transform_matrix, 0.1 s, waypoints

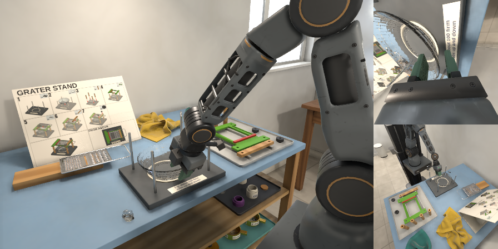R 461 59 922, 46 -8 -88, -87 16 -47, 38. Base. Camera 7 486 1305, 66 -66 -36, -71 -70 -2
matrix: -0.185 -0.866 0.464 0.461 -0.983 0.165 -0.084 0.059 -0.004 -0.472 -0.882 0.922; gripper: 0.038
base: 0.000 0.000 0.000

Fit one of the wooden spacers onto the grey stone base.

matrix: -0.288 -0.838 0.464 0.448 -0.956 0.281 -0.084 0.059 -0.060 -0.468 -0.882 0.958
